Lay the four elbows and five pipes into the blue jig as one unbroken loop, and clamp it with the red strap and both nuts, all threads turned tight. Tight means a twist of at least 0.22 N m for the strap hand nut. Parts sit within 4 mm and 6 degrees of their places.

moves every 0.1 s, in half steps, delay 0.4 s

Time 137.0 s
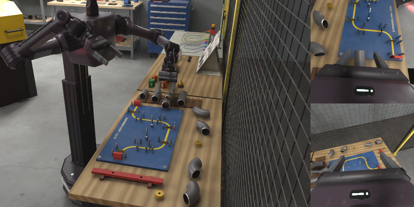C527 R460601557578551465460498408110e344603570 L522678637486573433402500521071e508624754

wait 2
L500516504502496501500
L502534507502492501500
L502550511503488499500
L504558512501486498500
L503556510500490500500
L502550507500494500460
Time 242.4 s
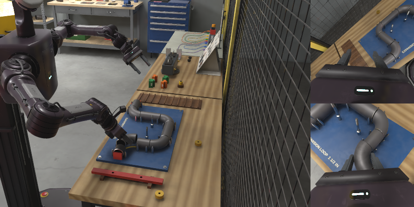C527 R475692535551579533555500416052e420611441 L491644645568564465430542442067e370598687

R499506497
hold
hold
R498500499500500500515
hold
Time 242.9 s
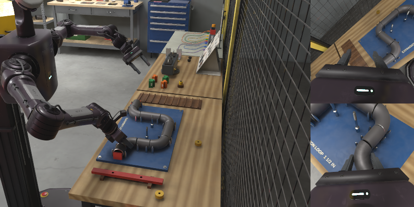C527 R476696534551579534555500416052e420612441 L491644645568564465430542442067e370598687

hold
hold
hold
hold
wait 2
R497482497
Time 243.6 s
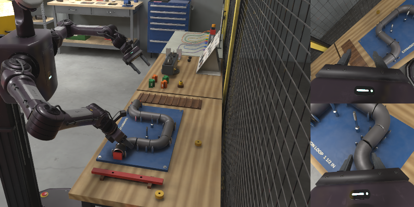C527 R476696535552579533554500416066e420613441 L491644645568564465430542442067e370598687

R497462497
R498436495
R500416489500504500483
R501414468501514498500
R504426446501524496500
R504454429501530496500
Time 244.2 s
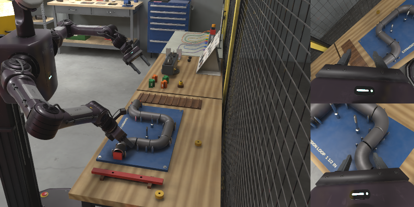C527 R476692534552579534555500416067e419611441 L491644645568564465430542442067e370598687

R506480419501532496500
R507496415500534494500
R506502417500536494500
R504502416500536494500
R504500416500536494500
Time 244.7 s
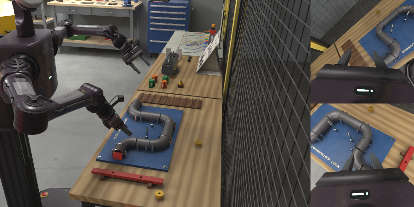C527 R476673524558577526541500409050e412604435 L491644645568564465430542442067e370598687

R504502416500536494500
R504506416500534494500
R502520417500534496500
R501536425500530496500
R501552453499520497500
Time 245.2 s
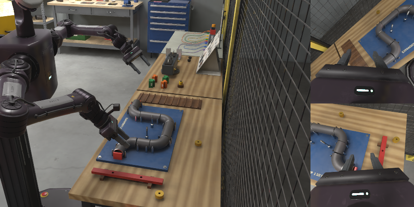C527 R478673501567574505508499400050e399603429 L491644645568564465430542442067e370598687

R500556483501508498500
R499544497e513504505
R496526499e510500502
R498508499
R498504499
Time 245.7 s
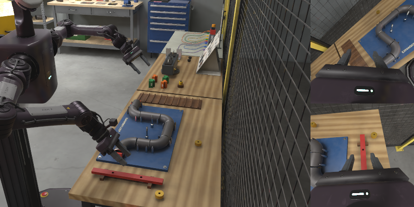C527 R479681481569571485480499402050e392603427 L491643645568564465430542442067e370598687

R498500499
hold
hold
R497516501
R499534502
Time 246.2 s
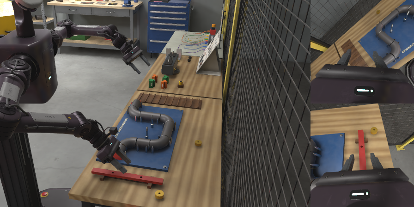C527 R479688481569571485480500402050e393604427 L491643645568564465430542442067e370598687

R499544502
R499546502500500500460
R497538501500500500460 L498498499
R498524499500500500460
R496512499
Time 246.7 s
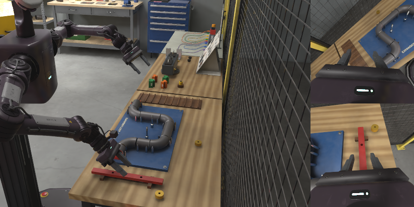C527 R479693481569571485480500402050e395605428 L491643645568564465430542442067e370598687

R496502499501500498460
R498498499501500498470
R497498501500500500500
hold
hold
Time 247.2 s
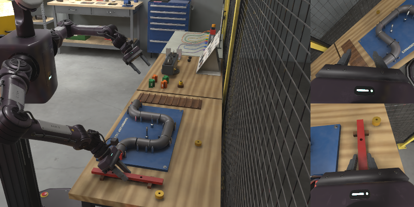C527 R479700481569571485479500402025e399608429 L491643645568564465430542442067e370598687

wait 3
R498480499
R498458499
R502424501
R499400508501496498500
R503390525501488498500
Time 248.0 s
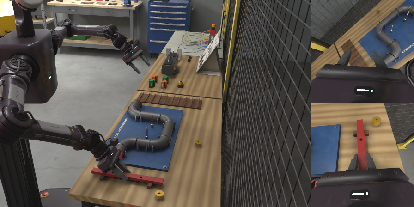C527 R479700481569571485480500402025e399608429 L491643645568564465430542442067e370598687

R508396540499482497500
R513418554499474497500
R515442568499466497500
R514464574499462497500
R513478573501464498500
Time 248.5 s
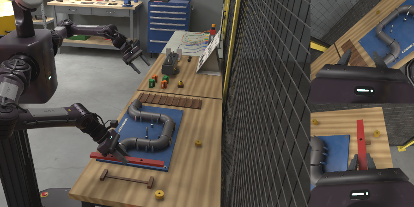C527 R479679485569572490486500401025e393603427 L491643644568564465430542442067e370598687

R511486573501464498500e532498510
R510490575501464496500e534498513
R510494575501464498500
R509496572501462498500
R509494572503462499500
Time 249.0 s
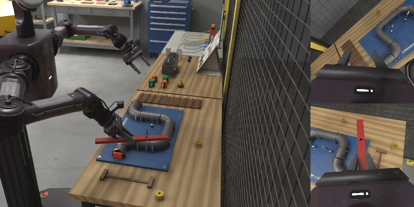C527 R484668504569572513518500402025e398602428 L491643645568564465430542442067e370598687

R507494571503464499500
R507492571501464498500
R508494569501464498500
R508494569501464498500e548498531
R508494569501464498500e550496536
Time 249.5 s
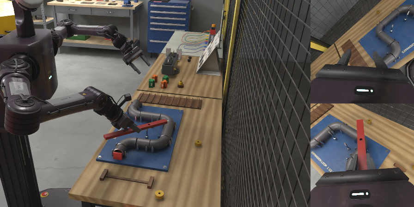C527 R488668526558571539555500417025e410603434 L491644645568564465430542442067e370598687

R506494569501464498500
R506494569500464500500
R506496569500464500500
R507498567503464499500
R505504566503464499500
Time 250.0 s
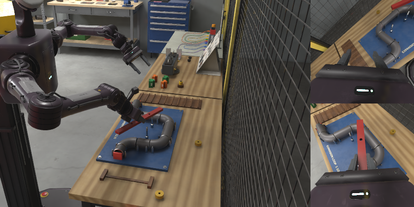C527 R491668544543571556579500438025e421603441 L491644645568564465430542442067e370598687

R504512562501466498500
R502532544501476498500
R501546524501488498500
R497540507502496501500
R497522497
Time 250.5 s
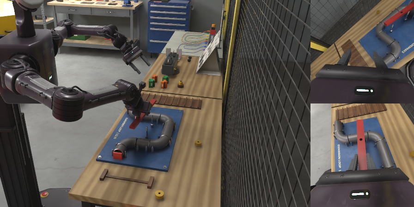C527 R493670564521571567595500470025e434604454 L491644645568564465430542442067e370598687

R498510495
R499500497501500498500
hold
R497496497
hold
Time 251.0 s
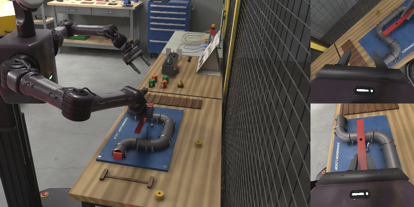C527 R494680569514571569598501479025e439608462 L491644645568564465430542442067e370598687

hold
hold
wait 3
R511496494
R524496488
R527496487
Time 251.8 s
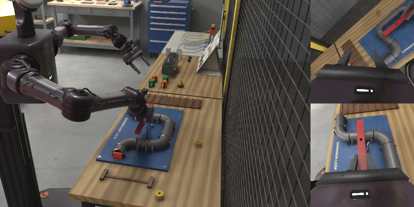C527 R494680569515571569598500479025e439609463 L491644645568564465430542442067e370598687

R521498491
R510502495
R501504496
R497506497
R497506497
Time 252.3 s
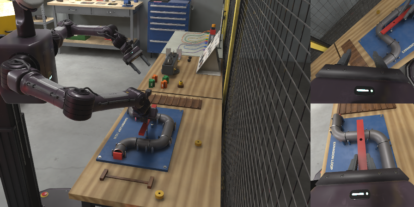C527 R499681567515571569598500479025e440609464 L491644645568564465430542442067e370598687

R497510497
R497510497
R496510499
R498508499
R497510497
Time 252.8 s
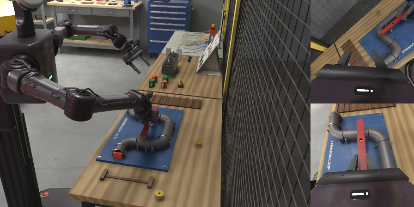C527 R500684567515571569598500479025e441610465 L491644645568564465430542442067e370598687

R497508497
R497504497
hold
hold
R499498497500500500515
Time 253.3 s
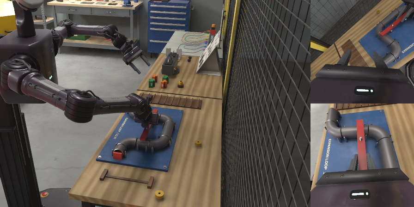C527 R500688567515571569598500479025e441612466 L491644645568564465430542442067e370598687

hold
R497496497
hold
hold
hold
hold
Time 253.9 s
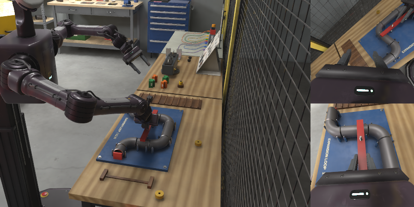C527 R500689567515571569598500479025e441612466 L491643645568564465430542442067e370598687

hold
hold
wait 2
R496480499
R498458495500500500518e500472494
R502438473496500500500e498458484
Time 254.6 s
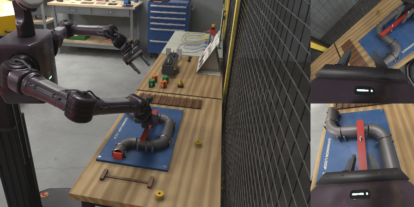C527 R500688567515571569598500479040e441612466 L491644645568564465430542442067e370598687

R504432446489500502500
R507446415483500504500
R510468395479500505500
R512488385477500504500
R511498382476500506500
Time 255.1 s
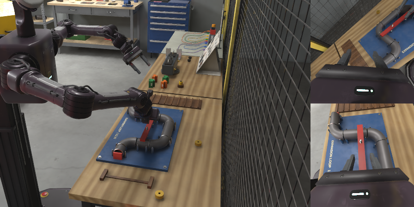C527 R500679563515573567598500479054e440607464 L491644645568564465430542442067e370598687

R511502382476498506500
R512502380474498505500
R512502380474500505500
R512500380476500506500
R510502380476500506500
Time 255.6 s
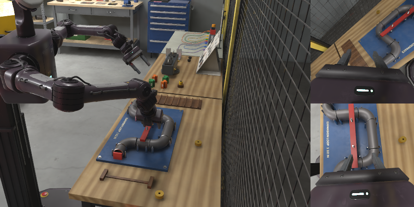C527 R503673534511585551598500479058e436596456 L491643645568564465430542442067e370598687

R511502382475500503500
R511500382475500503500e510476519
R511500382474500505500
R511502382474500505500
R510510384474500505500
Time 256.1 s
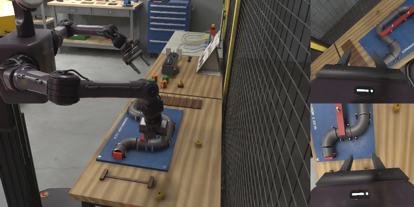C527 R507674498506596529598500479058e433589453 L491643645568564465430542442067e370598687

R511522388477500504500
R509538398480500503500
R504558435487500501500
R499568474493500502500
R498554495
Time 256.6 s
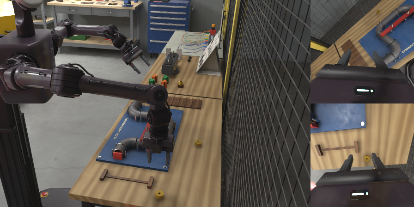C527 R510676466501600507598500479058e436586459 L491643645568564465430542442067e370598687

R498530499
R497512501499500497500
hold
R497500501
R498500499
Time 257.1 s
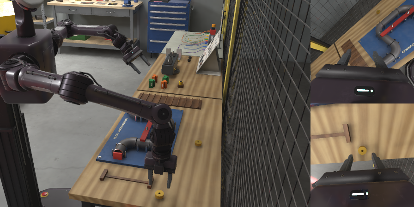C527 R511689458499600501598501479058e440593462 L491644645568564465430542442067e370598687

hold
hold
hold
hold
hold
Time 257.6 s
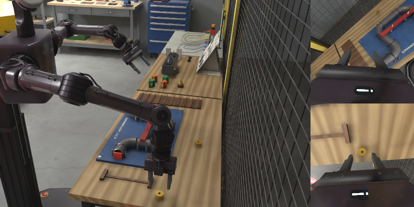C527 R511691458500600500598500479058e440594462 L491643645568564465430542442067e370598687

R496498500
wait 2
R496516499
R494534498
R494544500
R496546500500498500460
R496538500500498500460
R496524499500500500460
